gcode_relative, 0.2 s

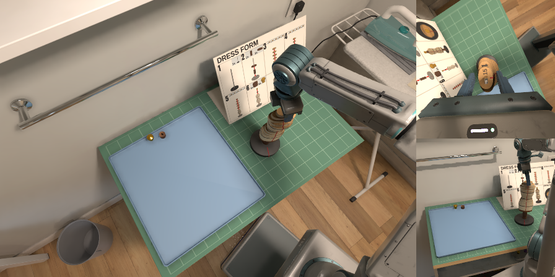R 492 -288 273, -15 -19 -97, -78 62 0, 48. Camera 432 135 893, 26 -29 -92, -74 -68 1

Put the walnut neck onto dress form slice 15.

G91 G1 X2.2 Y2.8 Z3.8
